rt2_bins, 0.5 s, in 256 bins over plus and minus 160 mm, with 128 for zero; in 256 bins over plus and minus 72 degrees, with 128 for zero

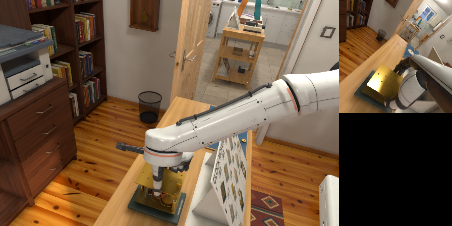R 662 196 937, 1 -1 -100, 19 -98 1, 93, tips 21 8 177, 34 123 178, 9 123 178, -15 61 79, -31 59 72. Base. Camera 445 685 1537, 35 -77 -54, -87 -47 10

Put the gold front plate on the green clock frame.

0 130 126 124 128 130 129 108 128 128 128 128 128 128 128 128 128 128 128 128 128 128 128 128 128 128
